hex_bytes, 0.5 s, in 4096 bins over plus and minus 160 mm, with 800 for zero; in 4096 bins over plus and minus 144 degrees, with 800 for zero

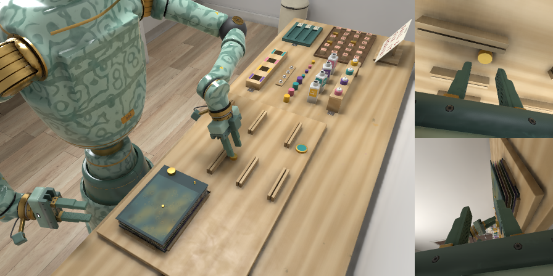R -334 717 497, 99 6 -9, -6 100 -5, 40. L 58 751 746, 29 94 -17, 51 0 86, 39. Base. Camera 813, -2 69 73, 100 3 0

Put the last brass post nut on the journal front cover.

800800800800800800A2586D7F59307FF7FD800A5A800800800
